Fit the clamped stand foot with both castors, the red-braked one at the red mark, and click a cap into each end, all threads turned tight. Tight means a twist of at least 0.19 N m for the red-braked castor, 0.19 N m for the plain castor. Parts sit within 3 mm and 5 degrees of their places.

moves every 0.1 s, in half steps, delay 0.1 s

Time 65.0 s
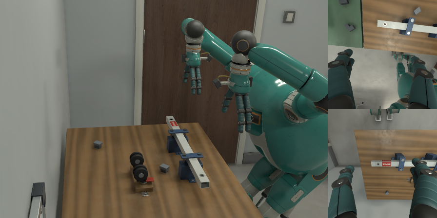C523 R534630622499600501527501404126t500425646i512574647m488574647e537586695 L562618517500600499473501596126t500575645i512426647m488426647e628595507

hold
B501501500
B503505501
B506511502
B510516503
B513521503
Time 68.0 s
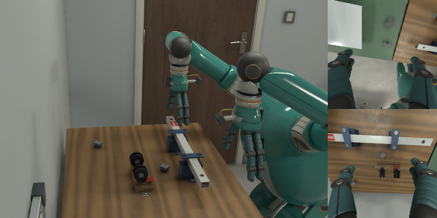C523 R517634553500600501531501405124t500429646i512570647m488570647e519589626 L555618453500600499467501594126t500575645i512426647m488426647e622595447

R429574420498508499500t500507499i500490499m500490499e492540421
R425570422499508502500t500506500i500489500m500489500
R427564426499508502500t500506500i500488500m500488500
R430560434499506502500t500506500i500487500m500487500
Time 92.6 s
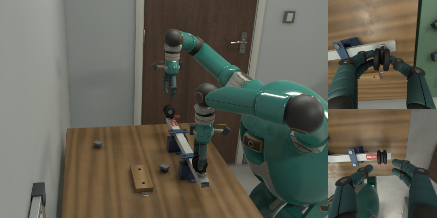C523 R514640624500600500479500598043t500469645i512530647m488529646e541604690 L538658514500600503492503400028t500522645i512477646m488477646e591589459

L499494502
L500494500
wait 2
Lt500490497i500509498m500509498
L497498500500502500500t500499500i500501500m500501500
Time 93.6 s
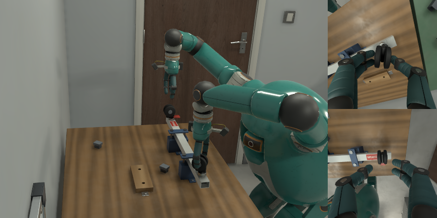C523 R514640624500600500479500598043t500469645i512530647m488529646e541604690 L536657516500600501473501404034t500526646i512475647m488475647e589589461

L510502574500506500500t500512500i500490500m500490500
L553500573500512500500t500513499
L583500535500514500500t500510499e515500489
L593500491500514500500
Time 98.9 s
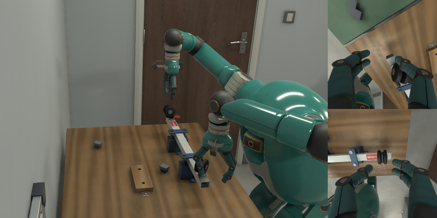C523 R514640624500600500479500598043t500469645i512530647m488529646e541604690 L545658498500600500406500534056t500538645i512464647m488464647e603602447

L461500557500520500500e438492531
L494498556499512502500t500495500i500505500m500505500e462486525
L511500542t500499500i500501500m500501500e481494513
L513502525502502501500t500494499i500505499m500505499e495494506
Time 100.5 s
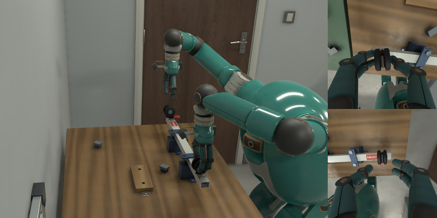C523 R513640624500600500479500598043t500469645i512530647m488529646e541604690 L538659513500600500489500599028t500523645i512477647m488479646e585603455

L500498506502538501500e496504502
L500498503500512500500i500521493
L500500503500506500500
hold
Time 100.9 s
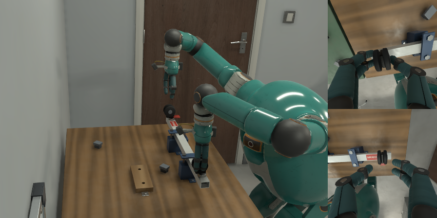C523 R513640624500600500479500598043t500469645i512530647m488529646e541604690 L537659513500600500504500600029t500523645i512475647m488479646e585604455

hold
L502498501500474500500t500490497i500511497m500507498
L501496498500448500500t500499500i500501500m500501500
L503490497500462500500t500502500i500498500m500499500
L501480498t500503500i500495501m500499500
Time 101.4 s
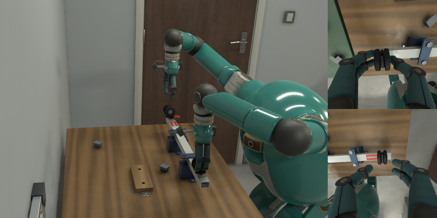C523 R513640624500600500479500598043t500469645i512530647m488529646e541604690 L537659513500600500484500599029t500524645i512476647m488478646e585603455

L500462500t500503499i500494500m500498499
L496446502500504500500t500504500i500495500m500494500e502472513
L480436517500520500500
L463440537500538500500
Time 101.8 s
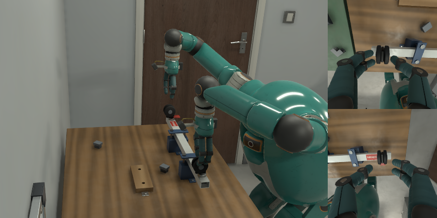C523 R513640624500600500479500598043t500469645i512530647m488529646e541604690 L537649514499600500482500598039t500528645i512471647m488474646e585598458

L447474558500548500500
L440514572500550500500t500501500
L440544575500546500500m500499500
L443556575502540501500i500501499e435522560
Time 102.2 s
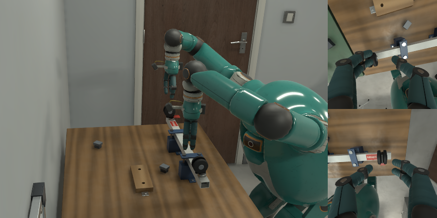C523 R513640624500600500479500598043t500469645i512530647m488529646e541604690 L527645525500600500513500599042t500530645i512470647m488471646e573598467

L447566573502534501500
L452570570502532501500
L458572564502528501500
L466568555500524503500
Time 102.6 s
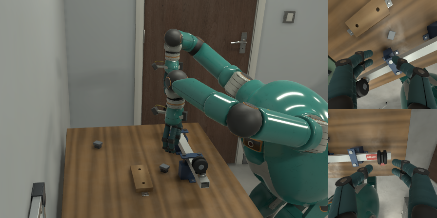C523 R513640624500600500479500598043t500469645i512530647m488529646e541604690 L515659541500600500540500592043t500531645i512471646m488471646e559605480

L479558540499520502500
L492542525500514500500
L498522511502506501500
hold
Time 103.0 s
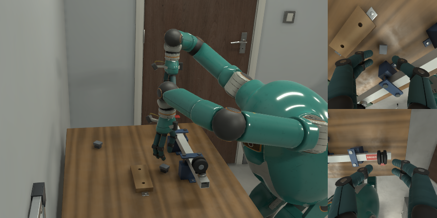C523 R513640624500600500479500598043t500469645i512530647m488529646e541604690 L510672551500600500554500584043t500531645i512471646m488471646e553612489

hold
hold
L500518500
L500536500
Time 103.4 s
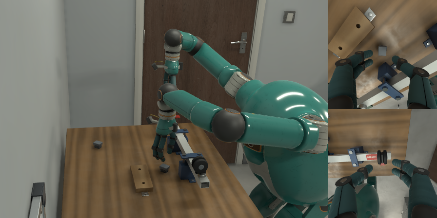C523 R513640624500600500479500598043t500469645i512530647m488529646e541604690 L510673551500600500554500584043t500531645i512471646m488471646e553614488

L500544500
L500542500
L500534500
L500524500t500496500i500503500m500504500
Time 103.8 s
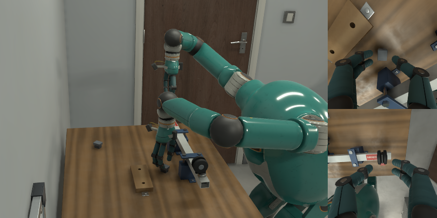C523 R513640624500600500479500598043t500469645i512530647m488529646e541604690 L510682551500600500554500584043t500531645i512471646m488471646e552618488

L500514500t500495500i500504500m500505500
hold
Lt500495500i500504500m500505500
Lt500495500i500504500m500505500
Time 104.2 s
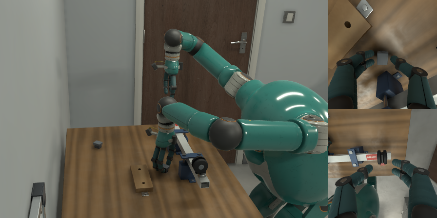C523 R513640624500600500479500598043t500469645i512530647m488529646e541604690 L510685551500600500554500584035t500526645i512474646m488475646e551620488

Lt500495500i500504500
Lt500495500i500504500m500505500
Lt500495500i500504500m500505500
Lt500495500i500504500
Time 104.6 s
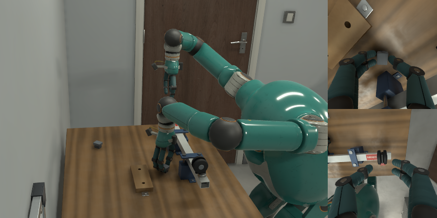C523 R513640624500600500479500598043t500469645i512530647m488529646e541604690 L510685551500600500554500584025t500521645i512478646m488479646e551619488

Lt500501500i500504500m500499500
Lt500493497i500504499m500506498
Lt500478489i500515494m500517493
Lt500465480i500525489m500528488
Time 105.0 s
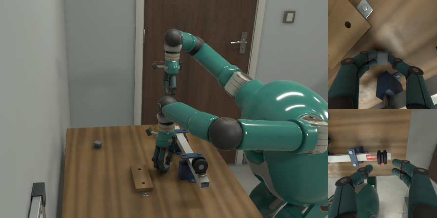C523 R513640624500600500479500598043t500469645i512530647m488529646e541604690 L510684551500600500554500584021t500519645i512481646m488481646e551619488

Lt500464478i500528487m500530486
Li500528487
Lt500466480
hold
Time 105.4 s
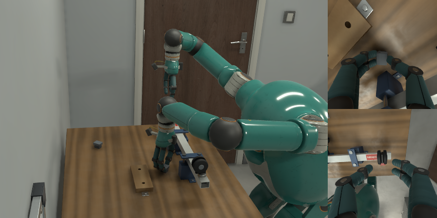C523 R513640624500600500479500598043t500469645i512530647m488529646e541604690 L510684551500600500554500584018t500517644i512481646m488482646e551619488

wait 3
L500492500
L499482492503498500500
L497466455517490502500
L495458414533482505500e560494391
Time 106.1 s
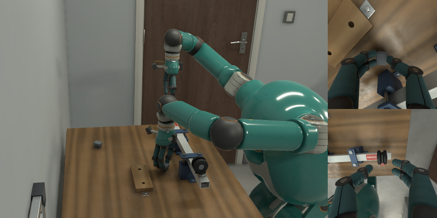C523 R513640624500600500479500598043t500469645i512530647m488529646e541604690 L510682549500600503553498585018t500517644i512481646m488482646e552619487

Re503496500 L494462394542478507500
L494470394544478504500
L497480400548478502500
L506490405550478501500
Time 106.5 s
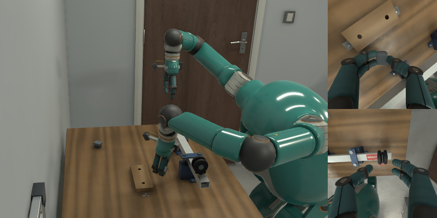C523 R513640624500600500479500598043t500469645i512530647m488529646e541603690 L508674525492592538537467587018t500517644i512481646m488482646e573622458

L524492412551478499500
L540494418551478496500
L553494427552480495500
L559494432553482493500i500529486m500530485
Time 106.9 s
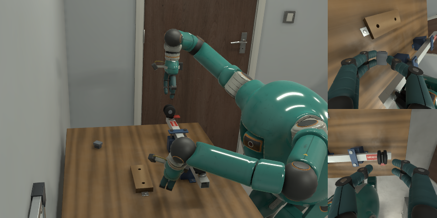C523 R513640624500600500479500598043t500469645i512530647m488529646e541603690 L515672509486575565524439575018t500517644i512481646m488482646e591629446

L566496436553484491500
L571496440553486488500
L573496447554488486500e577500487
L572500454556492488500e559500493
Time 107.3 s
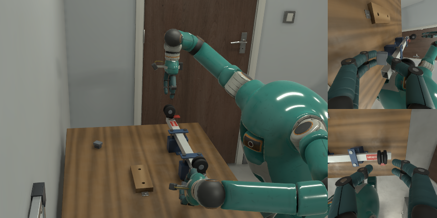C523 R513640624500600500479500598043t500469645i512530647m488529646e541603690 L530670495480545587511412547018t500517644i512481646m488482646e613632439

L566506467554494486500
L557512486550496488500
L539516507538496490500
L524518521524498494500
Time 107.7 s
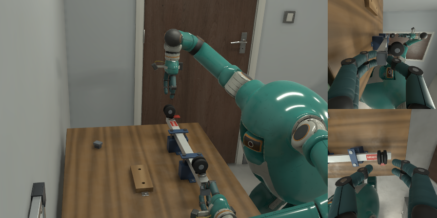C523 R513640624500600500479500598043t500469645i512530647m488529646e541603690 L543671490478510597501401511018t500517644i512481646m488482646e624634438

L511512518513500498500
L502504507504502498500
Lt500467481
hold
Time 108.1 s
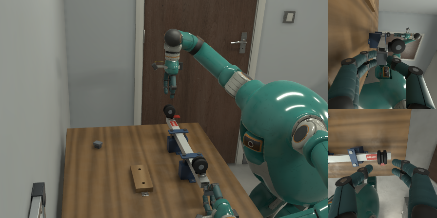C523 R513640624500600500479500598043t500469645i512530647m488529646e541603690 L545673493478503598499400503018t500517644i512481646m488482646e625637438

L500500503
L499502510499500502500
L498504517497500503500
L497504519
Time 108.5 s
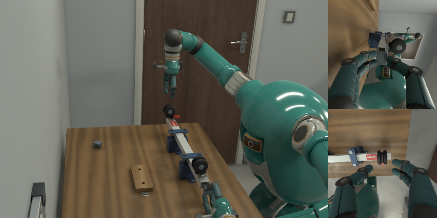C523 R513640624500600500479500598043t500469645i512530647m488529646e541603690 L545673494478503598499400503018t500517644i512481646m488482646e625637438

L497502519
L498502514
L498500511
L497500513
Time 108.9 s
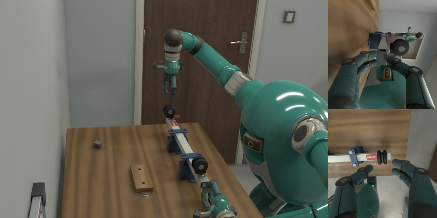C523 R513640624500600500479500598043t500469645i512530647m488529646e541603690 L545674498478504598500400504018t500517644i512481646m488482646e624637438

L497500516
L497500519
L497500519
hold
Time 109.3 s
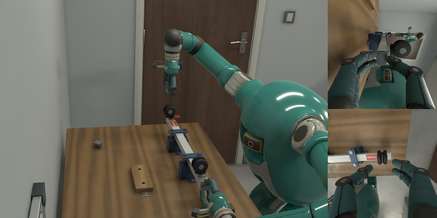C523 R513640624500600500479500598043t500469645i512530647m488529646e541603690 L544674501478504598500400504018t500517644i512481646m488482646e624638438

hold
L499500507
hold
L501500508502500501500
L499500513
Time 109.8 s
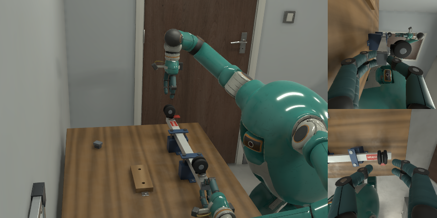C523 R514640624500600500479500598043t500469645i512530647m488529646e541603690 L544674501478504597500400504018t500517644i512481646m488482646e624638438

L497500519
L495500524
L495500530t500466479i500527488m500529487
L495498533
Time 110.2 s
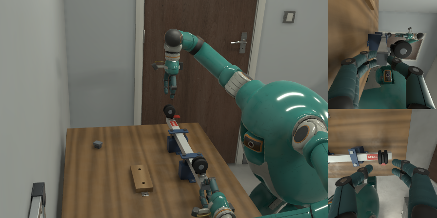C523 R514640623500600500479500598043t500469645i512530647m488529646e541603690 L543674502477503597501400504018t500517644i512482645m488482645e624638438

L495500533
hold
L495500530
L497498521
L499498510
L502498501
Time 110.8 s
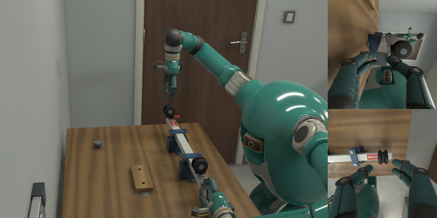C523 R514640623500600500479500598043t500469645i512530647m488529646e541603690 L543674502478504597500400504018t500517643i512482645m488482645e624638438

L504498495
L501500496
L501500496
L503500497500500500500
